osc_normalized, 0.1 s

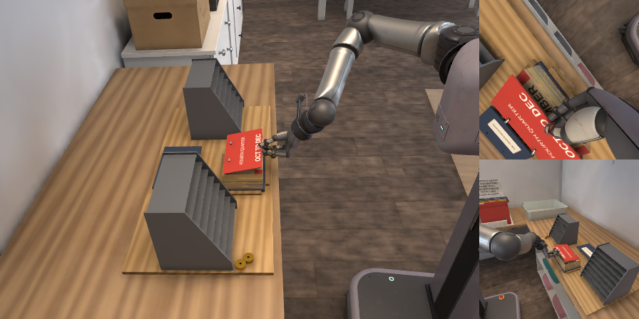R 530 -122 861, 98 7 -19, -18 -10 -98, 1, tips 13 33 105, 19 47 105, 4 46 105, -8 32 49. Base. Camera 419 772 1561, 15 -76 -64, -99 -15 -6

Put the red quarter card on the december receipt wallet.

[-0.080, 0.044, 0.018, 0.006, 0.035, 0.000, 0.76, 0.001, -0.025, -0.003, 0.000, 0.021, 0.000, 0.000, 0.021, 0.000, 0.000, 0.000, 0.006, 0.000, 0.000, 0.000]
